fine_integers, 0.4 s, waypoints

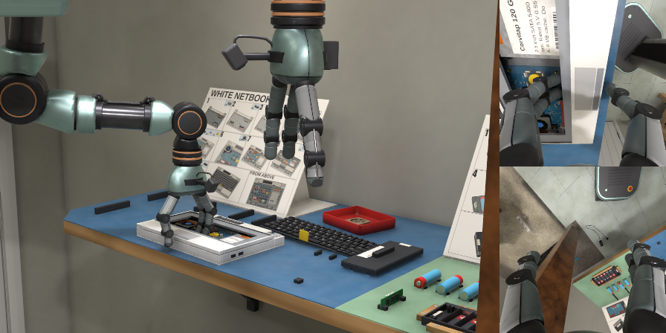R 363 -369 304, 0 0 -100, 0 100 0, 126, tips 0 -75 146, 12 74 147, -12 74 147. L 314 264 26, -3 -1 -100, -85 -53 3, 67, tips 0 44 146, 12 -40 146, -12 -40 147. Base. Camera 138 -1166 467, 21 96 -20, 98 -21 0
36323,-36928,30373,22,-31407,-49,12610,0,-7489,14558,1151,7364,14674,-1152,7364,14674,31413,26369,2564,27267,-15160,-406,6673,0,4388,14576,1151,-3963,14642,-1152,-4027,14669,0,0,0

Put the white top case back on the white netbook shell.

36515,-36814,30356,21,-31383,-15,12610,0,-7487,14560,1152,7360,14675,-1151,7360,14675,31693,26583,4621,27195,-15127,-492,7576,0,4466,14571,1151,-4809,14741,-1151,-4727,14769,8,2,-2
